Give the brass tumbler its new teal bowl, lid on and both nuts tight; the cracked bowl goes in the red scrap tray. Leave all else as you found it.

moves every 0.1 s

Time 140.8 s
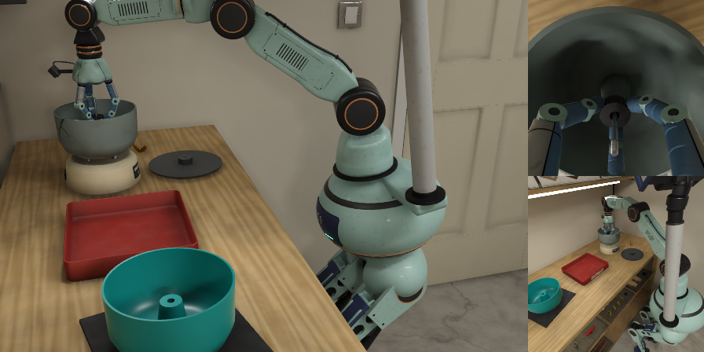C523 R394605589500600499535501594029t500476646i519511646m481511646e481542589

R501499499500444500500
R501499499501444500500
R501499500501444500500
R501499500500444500500
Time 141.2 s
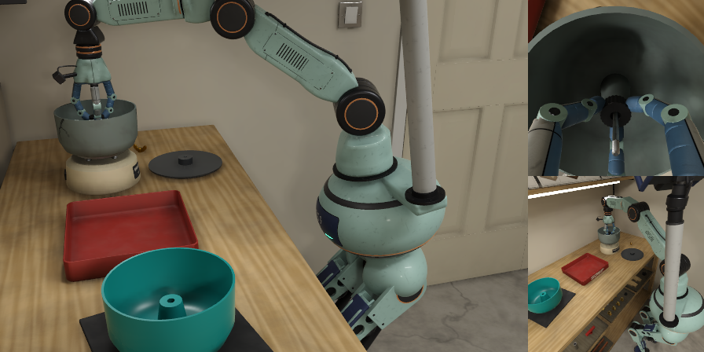C523 R394604589500600500454500589029t500477646i519511646m481512646e481542589

R501499500500444500500
R501499500500444500500
R501499500500445500500
R501499500500445500500
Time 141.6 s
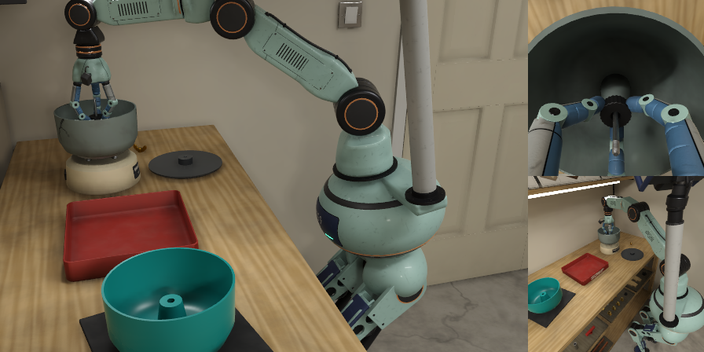C523 R394604589500600499406500535029t500477646i519511646m481512646e481542589

R502499500501445500500
R502499500501445500500
R501499500500444500500
R501499501500444500500m521485487
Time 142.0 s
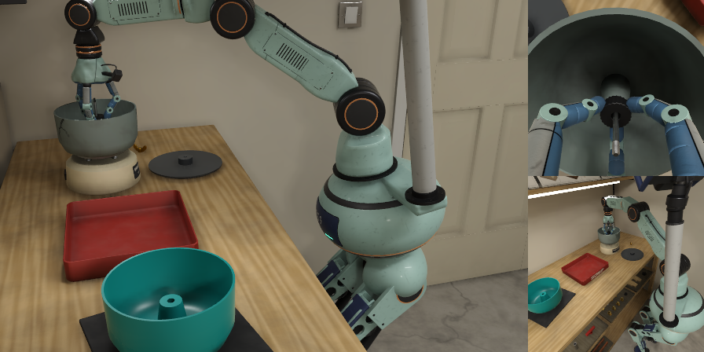C523 R394604589500600499416499445029t500477646i519512646m481512646e481542589

R501499501501445500500
R501499501501445500500
R501499501500444500500
R501499501500445500500
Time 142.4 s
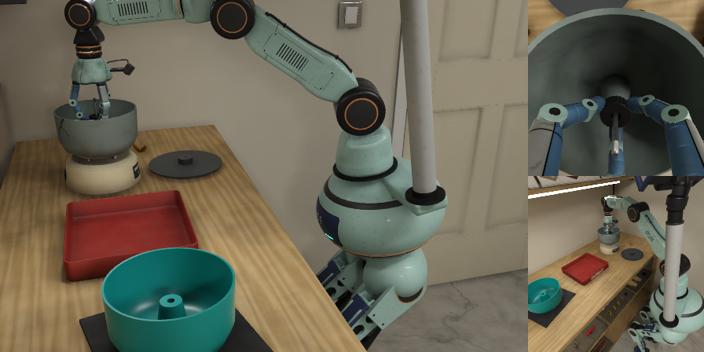C523 R394604589500600499483499401029t500477646i518512646m480512646e481542589

R501499501500444500500
R501499501501444500500
R500499501501445500500
R500499501500445500500t500514494i483489490m518489490
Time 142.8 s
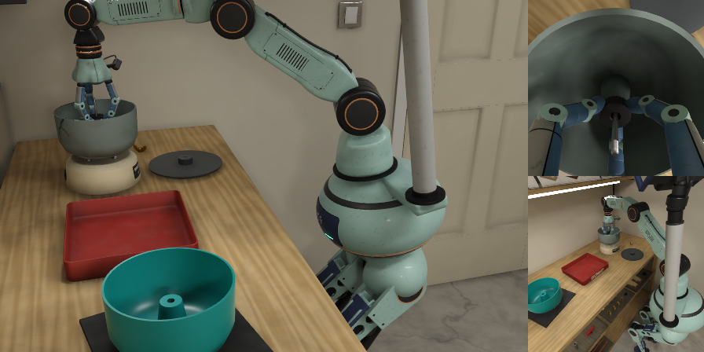C523 R394604589500600500562500421029t500477646i518512646m480511646e481542589

R500499501500444500500t500505498i493496497m507496497
R500499500500447500500t500499500i501500500m499500500
R500500500500466500500t500497500i503501500m498501500
R500500500500486500500t500496500i504502500m496502500
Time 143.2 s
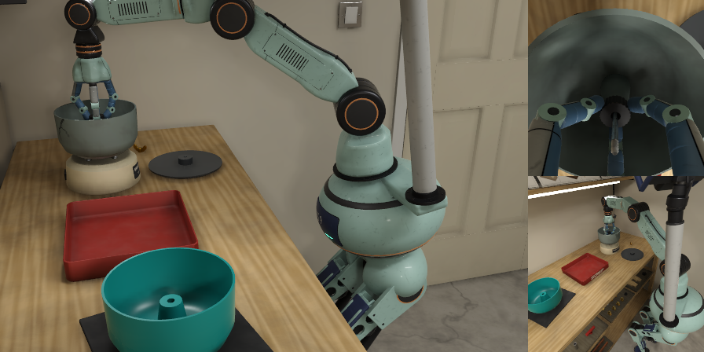C523 R394604589500600499598500480033t500475646i520513646m478512646e481542589

Rt500495500i506502500m496503500
hold
hold
hold
